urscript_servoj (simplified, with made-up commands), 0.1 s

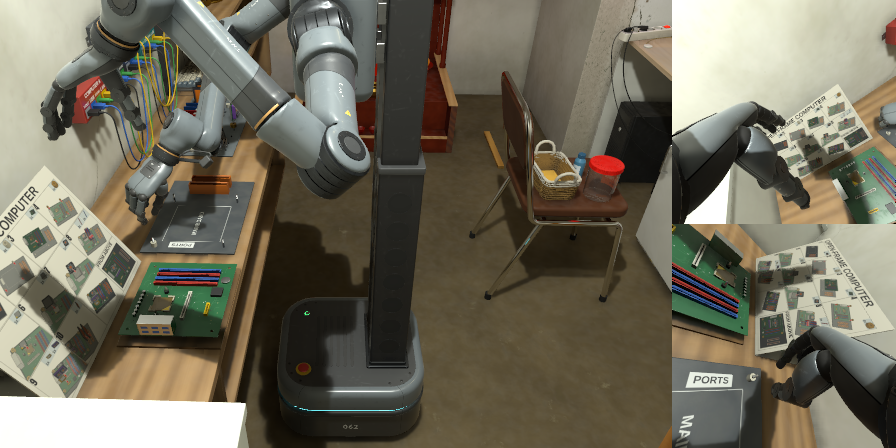R joints 56 18 -92 89 11 -50 53, 485 169 97, 25 -8 -97, 55 83 7, 11, tips 16 27 124, 25 66 125, 6 44 75, -13 40 67. L joints -14 66 49 132 79 -96 20, 408 449 473, 0 0 -100, -100 0 0, 96, tips 17 13 122, 29 -106 123, 6 -107 125, -18 -107 121. Torso joints 762. Base. Camera 34 1249 872, 1 -80 -60, -100 0 0
right: servoj([0.9751, 0.3069, -1.6057, 1.5610, 0.1990, -0.8665, 0.9261])
right: rq_move(225)
right: set_thumb([0.016, 0.027, 0.124])
right: set_index([0.025, 0.066, 0.125])
right: set_middle([0.006, 0.044, 0.075])
right: set_ring([-0.013, 0.040, 0.067])
left: servoj([-0.2413, 1.1581, 0.8607, 2.2992, 1.3841, -1.6815, 0.3508])
left: rq_move(0)
left: set_thumb([0.017, 0.013, 0.122])
left: set_index([0.029, -0.106, 0.123])
left: set_middle([0.006, -0.107, 0.125])
left: set_ring([-0.018, -0.107, 0.121])
set_torso([0.762])
set_base([0.000, 0.000, 0.0000])

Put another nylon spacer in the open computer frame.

right: servoj([0.9121, 0.4028, -1.5739, 1.6906, 0.1428, -0.9950, 1.0223])
right: rq_move(223)
right: set_middle([0.006, 0.044, 0.074])
right: set_ring([-0.013, 0.040, 0.066])
left: servoj([-0.2408, 1.1593, 0.8611, 2.3006, 1.3846, -1.6824, 0.3527])
set_base([0.000, 0.000, -0.0005])
